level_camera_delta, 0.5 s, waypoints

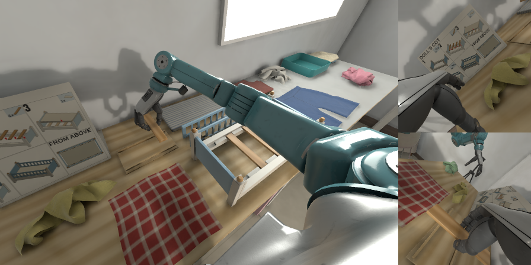R -175 401 429, 0 100 0, -82 0 -57, 25, tips 15 25 124, 21 65 125, 4 65 125. L -474 383 47, 0 100 0, 58 0 -81, 96, tips 15 12 123, 21 -106 124, 4 -106 125. Base. Head -35 46. Camera 1303, 0 72 70, 100 0 0

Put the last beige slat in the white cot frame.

R566440524500500500485t501517496i499490497m500494498 L500500500 E500500
